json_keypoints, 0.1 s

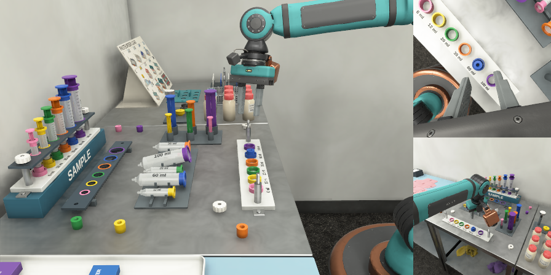R 533 -211 141, 17 14 -98, 63 -78 0, 36. Camera 941 641 430, -29 -88 -36, -94 33 -4
{"arm": {"points": [512.6, -227.4, 258.3, 515.6, -189.0, 141.3, 551.0, -232.4, 141.3]}}

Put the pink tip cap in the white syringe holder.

{"arm": {"points": [530.2, -258.6, 297.8, 514.7, -223.2, 180.8, 566.2, -244.9, 180.8]}}
